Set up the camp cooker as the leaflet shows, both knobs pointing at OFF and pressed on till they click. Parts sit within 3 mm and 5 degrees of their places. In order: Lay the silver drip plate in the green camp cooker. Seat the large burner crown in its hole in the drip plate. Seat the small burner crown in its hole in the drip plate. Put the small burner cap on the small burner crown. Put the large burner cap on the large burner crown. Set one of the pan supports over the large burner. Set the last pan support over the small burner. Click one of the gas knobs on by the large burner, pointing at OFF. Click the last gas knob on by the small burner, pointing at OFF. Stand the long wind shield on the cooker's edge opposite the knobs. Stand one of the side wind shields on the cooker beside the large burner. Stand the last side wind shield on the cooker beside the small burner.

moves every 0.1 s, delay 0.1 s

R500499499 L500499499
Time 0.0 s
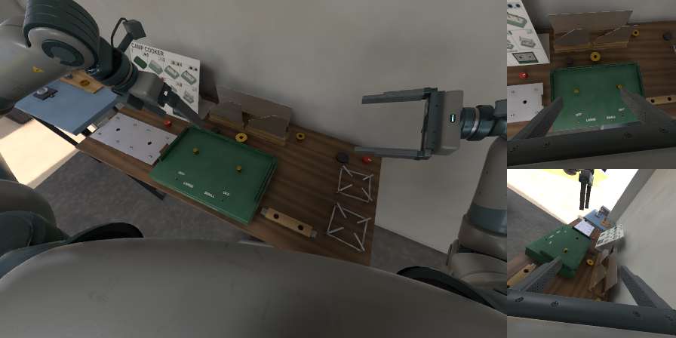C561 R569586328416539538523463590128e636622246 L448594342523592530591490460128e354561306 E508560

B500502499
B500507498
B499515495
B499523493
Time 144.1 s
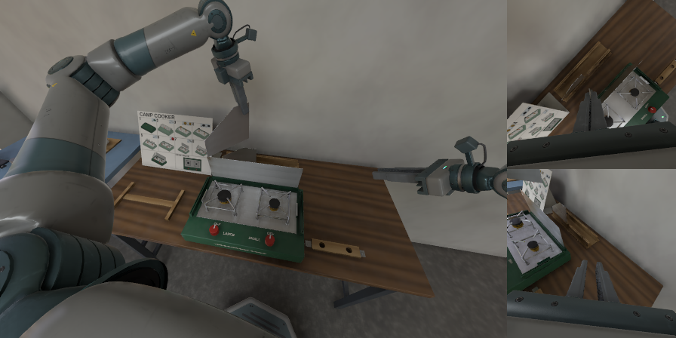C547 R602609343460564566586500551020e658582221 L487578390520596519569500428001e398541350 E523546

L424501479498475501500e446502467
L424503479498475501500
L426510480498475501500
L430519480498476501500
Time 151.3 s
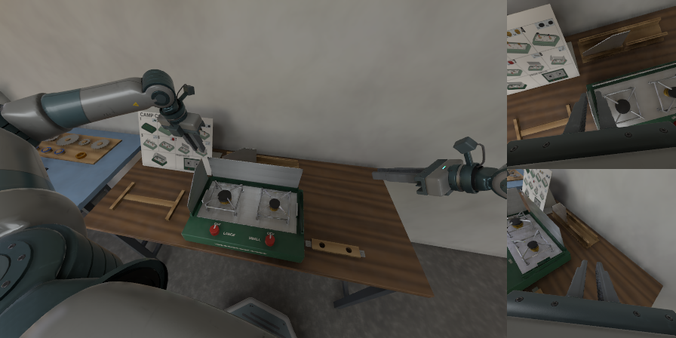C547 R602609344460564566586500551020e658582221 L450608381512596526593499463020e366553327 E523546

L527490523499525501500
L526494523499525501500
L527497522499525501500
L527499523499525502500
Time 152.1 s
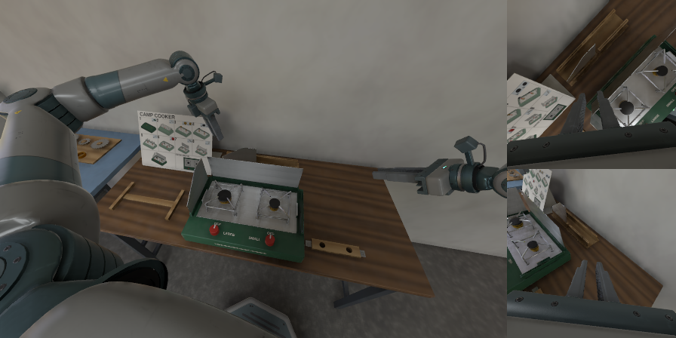C547 R602609344460564566586500551020e658582221 L467606395520597514560499420026e382553341 E523546

L524509520500523501500
L524512521500523502500
L524515521500524502500
L524517522500524502500
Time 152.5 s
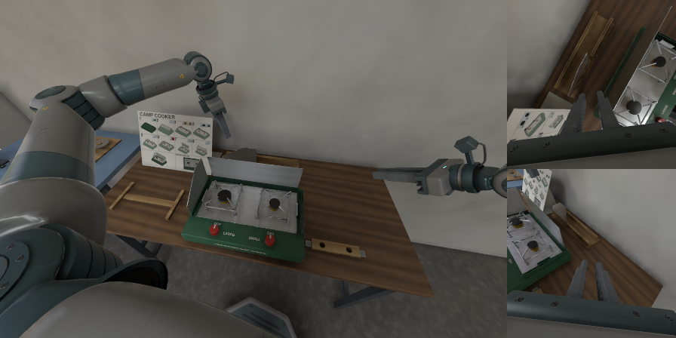C547 R602609344460564566586500551020e658582221 L475609402521598507538499407026e392554348 E523546

L525519523500525502500e539505521
L526519523501525502500
L526519524501526502500
L526520524501526502500
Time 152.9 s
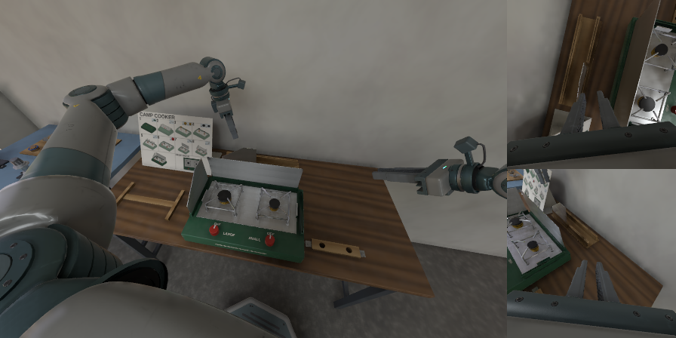C547 R602609343460564566586500551020e658582221 L484617410520598501508499400026e404556354 E523546

L526523524501526502500
L525527522501524502500
L519530516501518502500
L512531509501511501500
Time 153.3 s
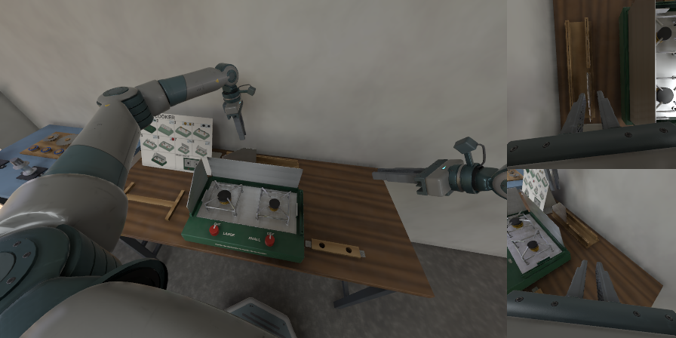C547 R602609343460564566586500551020e658582221 L491624416518598496485499401026e418559358 E523546

L506524503
hold
hold
hold
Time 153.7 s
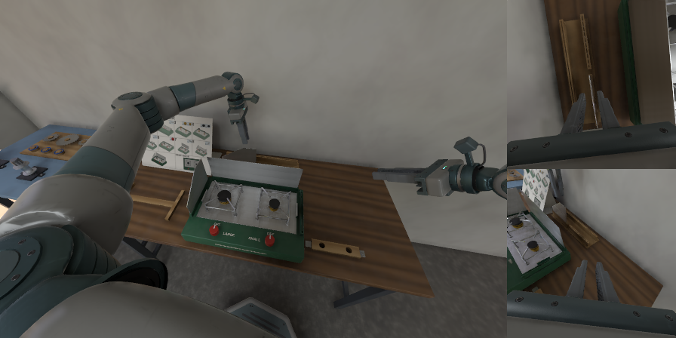C547 R602609343460564566586500551020e658582221 L492630417517598496481500402026e420562359 E523546

hold
hold
L500508499
L500517499
L501526499
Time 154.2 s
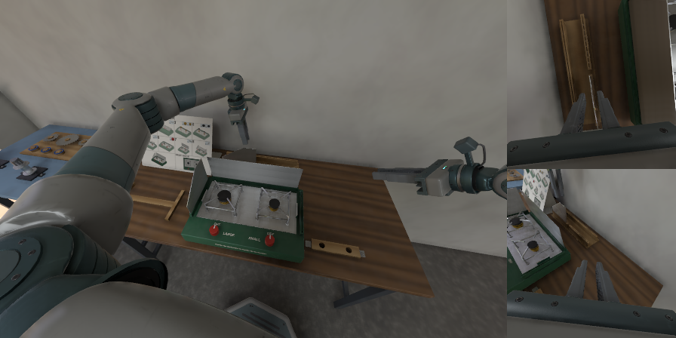C547 R602609343460564566586500551020e658582221 L492632417517598496481500402026e420563359 E523546

L502530499501501500500
L502531499
L502531498
L502528498
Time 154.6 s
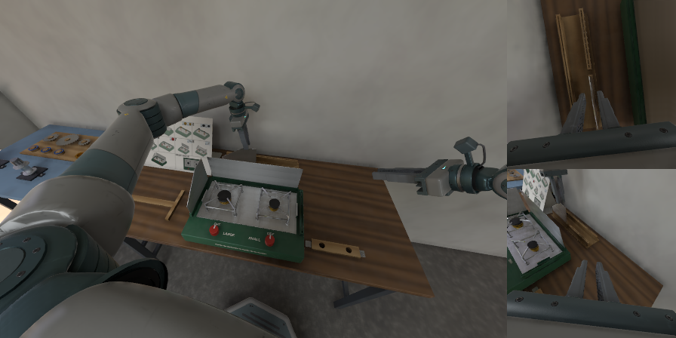C547 R602609343460564566586500551020e658582221 L493641417517599497480500402026e422568359 E523546

L502525498
L501517499
hold
hold
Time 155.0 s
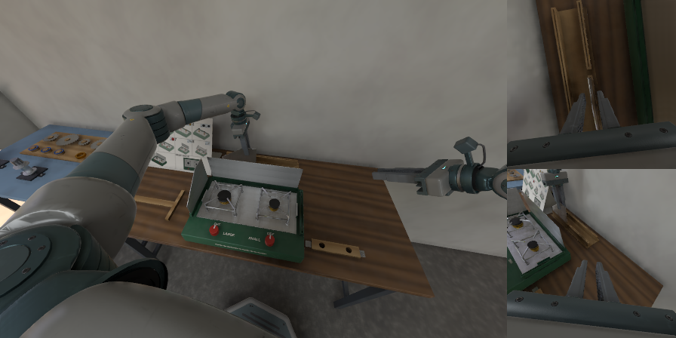C547 R602609343460564566586500551020e658582221 L494648417517599497480500402026e423571359 E523546

L499500499500500500474
hold
hold
hold
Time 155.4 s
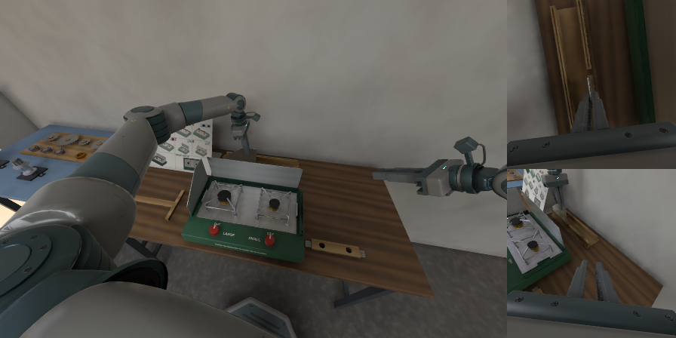C547 R602609343460564566586500551020e658582221 L494649417517599497480500402001e423572359 E523546

hold
hold
L500487499
L500476499
L500462499
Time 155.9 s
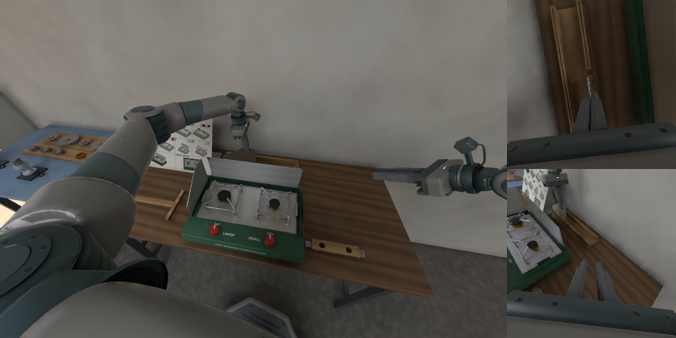C547 R602609343460564566586500551020e658582220 L494647417517599496480500402001e423570359 E523546

L499454499
L499444499501498500500
L499436499501496500500
L499429499500494500500
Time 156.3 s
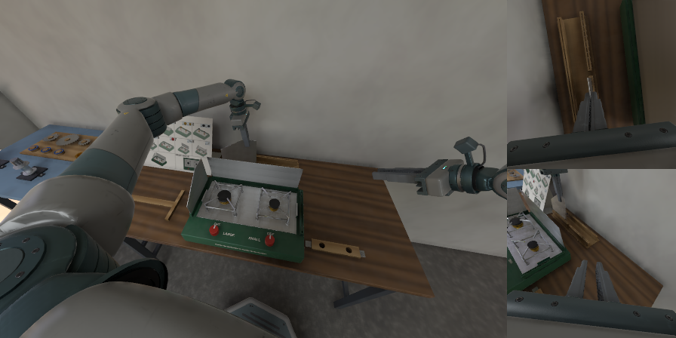C547 R602609343460564566586500551020e658582221 L494631417517598497482501402001e421563359 E523546

Re499501504 L499426498500493500500e503463502
L499425499500492500500e504462501
L500425498500492501500
L502425496500490501500
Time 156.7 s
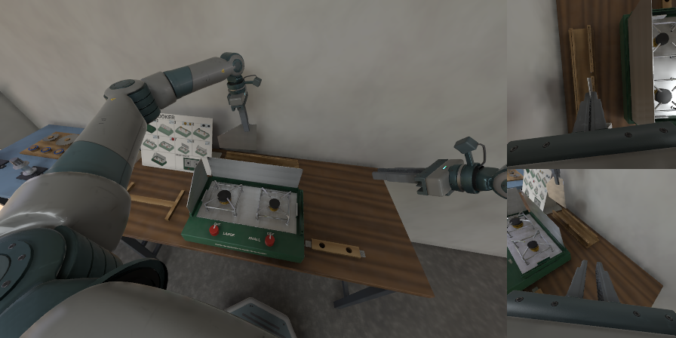C547 R602609343460564566586500551020e658582221 L494608417517599499490501401001e420552359 E523546

L506427492500489501500
L513432484500485500500
L520440475500481501500
L528453467500478501500
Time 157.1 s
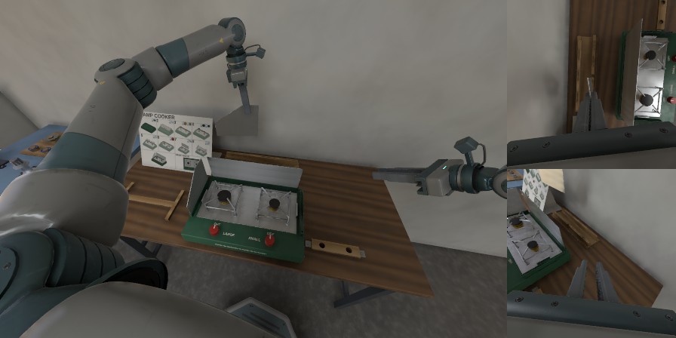C547 R602609343460564566586500551020e658582221 L497587414517599501505500400001e422541359 E523546

L534467461499476501500
L536480459499477501500
L536489459499477501500
L537495457499477501500e518489501
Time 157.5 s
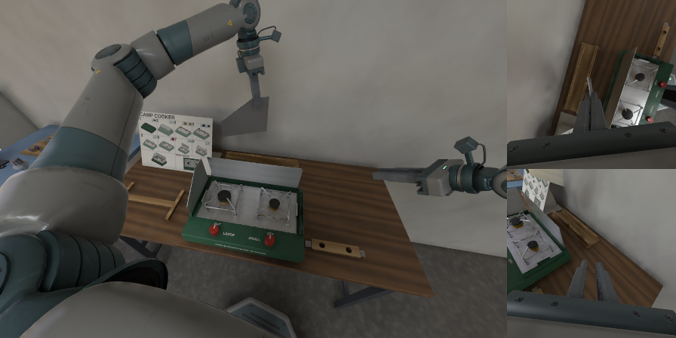C547 R602609343460564566586500551020e658582221 L508579402514599505530500404001e426536359 E523546

L539497455499476500500
L540498452499476500500
L542499451499475500500
L542499451499475501500
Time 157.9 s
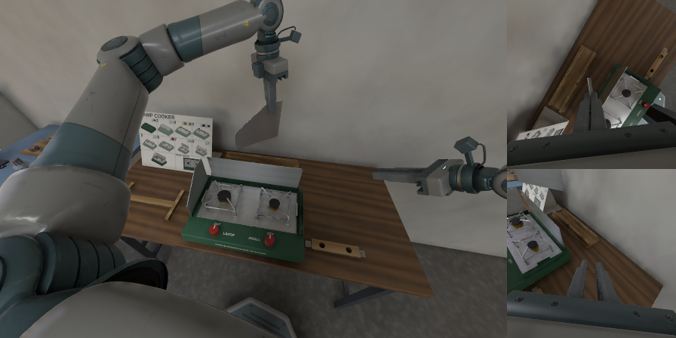C547 R602609343460564566586500551020e658582221 L522579386512599508556500417001e432532359 E523546

L542499451499474501500
L541499452499475501500
L539499453499476501500
L537501455499477500500
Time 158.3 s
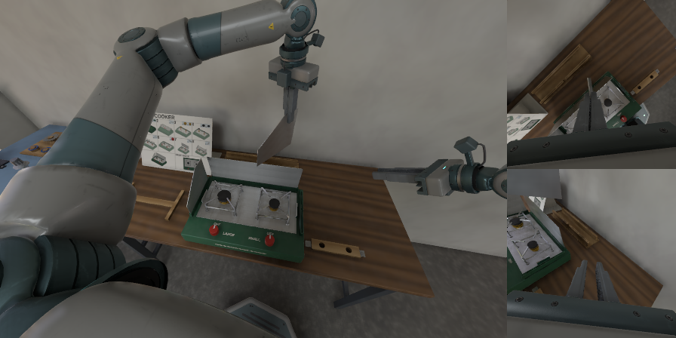C547 R602609343460564566586500551020e658582221 L533579373509599510574500433001e444529359 E523546

L536503456499477500500
L536511457499476500500
L535520458499476500500
L531536463499477500500e540509498
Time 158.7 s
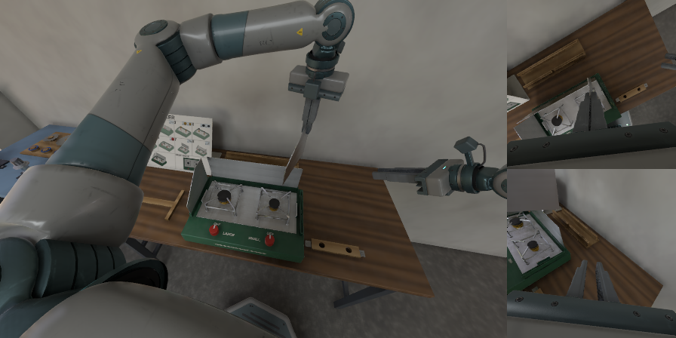C547 R602609343460564566586500551020e658582221 L545582360506599511588500453001e456526358 E523546

L524549470499479500500e534518500
L515561480499483500500e524527503
L507567489499486500500
L502570494499489500500
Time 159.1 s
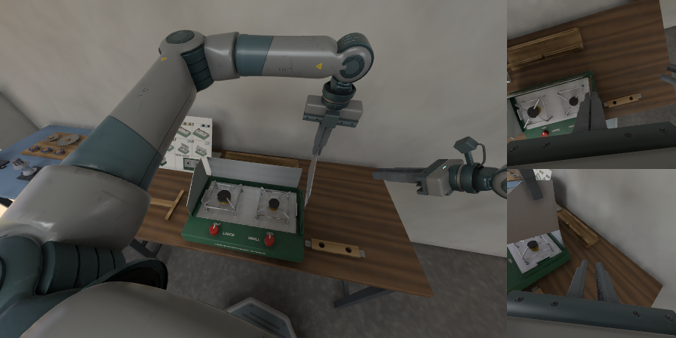C547 R602609344460564566586500551020e657582221 L551599353503599511596500472001e464533358 E523546

L499568497499491500500
L499559498499494500500
L498547498
L499529498
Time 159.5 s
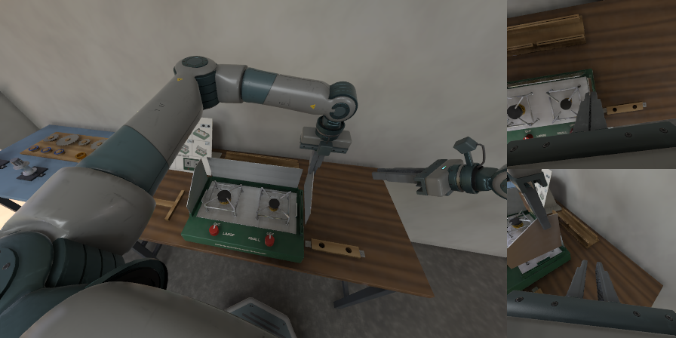C547 R602609343460564566586500551020e658582221 L551619352502599511598500480001e466544360 E523546

L498515499
hold
hold
hold
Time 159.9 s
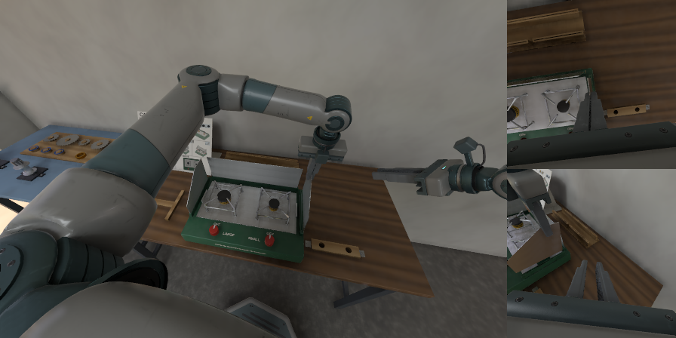C547 R602609343460564566586500551020e658582221 L551623352502599511598500480001e466547360 E523546

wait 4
L498499500
hold
hold
L498505499499499500500
L498511499
L498515499
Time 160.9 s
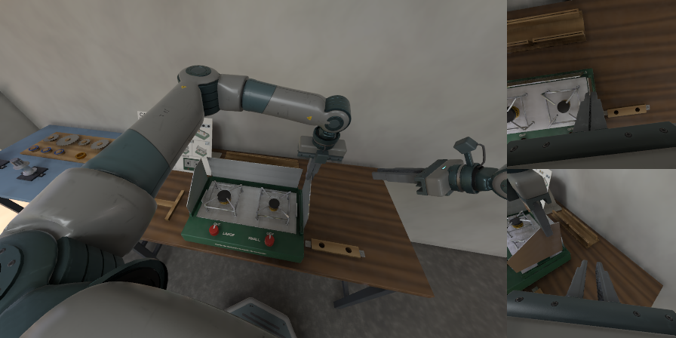C547 R602609343460564566586500551020e658582221 L551624352502599510598500481001e466548360 E523546

L498514499
L498511500
L499508501
L499504503
